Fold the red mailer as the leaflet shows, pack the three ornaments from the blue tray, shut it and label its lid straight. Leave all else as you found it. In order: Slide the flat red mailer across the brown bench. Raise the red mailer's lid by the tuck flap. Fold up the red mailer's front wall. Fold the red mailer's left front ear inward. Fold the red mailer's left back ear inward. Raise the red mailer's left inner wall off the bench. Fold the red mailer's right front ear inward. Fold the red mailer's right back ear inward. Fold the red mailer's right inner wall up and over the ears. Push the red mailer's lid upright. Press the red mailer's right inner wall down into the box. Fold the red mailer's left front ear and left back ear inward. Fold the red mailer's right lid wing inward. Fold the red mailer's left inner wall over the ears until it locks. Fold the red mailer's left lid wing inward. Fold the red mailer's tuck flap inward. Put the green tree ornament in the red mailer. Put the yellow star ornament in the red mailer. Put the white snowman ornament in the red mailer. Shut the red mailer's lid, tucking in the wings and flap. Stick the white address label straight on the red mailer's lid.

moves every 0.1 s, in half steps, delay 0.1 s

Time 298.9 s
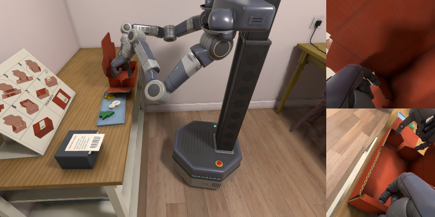C539 R441632520496599514492514401004t514531625i517552621m507548564r490544555l478542551e510593567 L441620469502600501600498503047t518495625i514410625m507456574r490460566l478461560e494607407

R501506501494502497500
R501514504493502496500 L504508499499500499500t497502499
R504534510487506493500 L507520496
R507552516485508490500 L509530492497500497500t497503499
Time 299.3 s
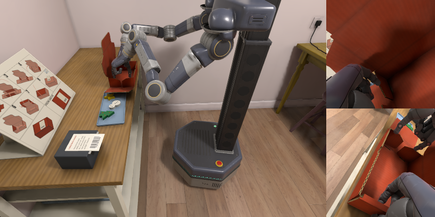C539 R441632520498599511491510401006t514529625i517552621m507548563r490544555l478542551e510593566 L441620469501600501600499503047t518494624i515409625m507456574r490460566l478461560e495607407

R508554517 L506530492t495504500
hold
Lt493506500i499506501
Rm500498500 L500528494t492507499
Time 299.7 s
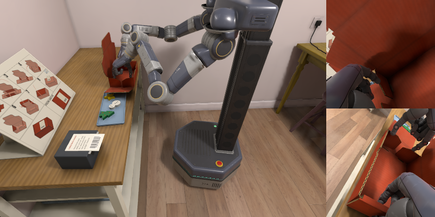C539 R441632519498600509491509401007t513528625i517552621m507547563r490544554l478542551e510593566 L442620469499600501600501502048t520494625i516406625m507456574r490460566l478461560e495608406

R494504503499500499500 L494504503500500500500t491507499i499507501
Rm500498500 Lt489507499i498507501
Lt490506498
R503506503 Lt492503498
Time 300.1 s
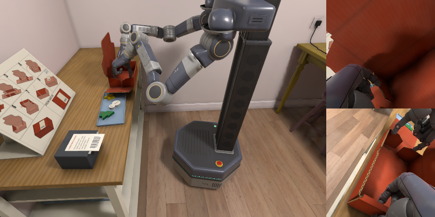C539 R440632520497599512492511401005t514530625i517552621m507548564r490544555l478542551e510593566 L441620470498600502600502503050t516499624i514412626m507456574r490460566l478461560e495609407

Lt492502499
Li501502500
Lt492502499
R501508504 L503506494499502496500t492502499
R505526509493504496500 L504514490497502491500i501502500
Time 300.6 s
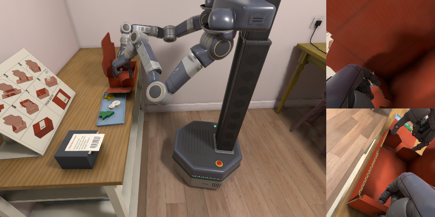C539 R440632520498599511492511401005t514529625i517552621m507548564r490544555l478542551e510593566 L441620470498600502600502503050t516498624i514410626m507456574r490460566l478461560e495608407

R508548517490508493500 L507526485495500489500t491502499
R511554520492508491500 L506530486495500489500
L503530489i500504500
Li499506500
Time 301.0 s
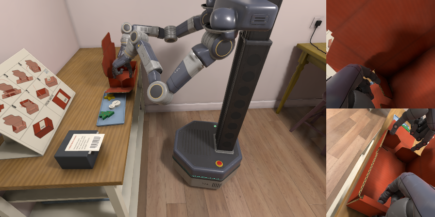C539 R441632519497600509491509401007t514528625i517552621m507547563r490544554l478542551e510594565 L442620469500600501600500503048t519495624i517407625m507456574r490460566l478461560e495608407

Lt487506498
Li498507501
Lt486506498
Li498508501
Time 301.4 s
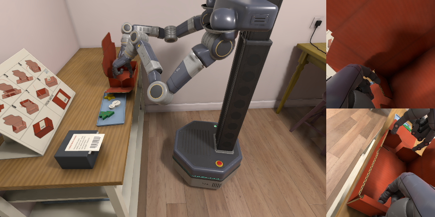C539 R441632519497599510491510401006t514528625i517552621m507547563r490544554l478542551e510594566 L442620469499600501600500502049t518495624i516407625m507456574r490460566l478461560e495608407

Li498508501
hold
Li497509501
Lt486504498
hold
Li498510501
Lt487503499
hold
L500530486496498487500t488502499i498511501
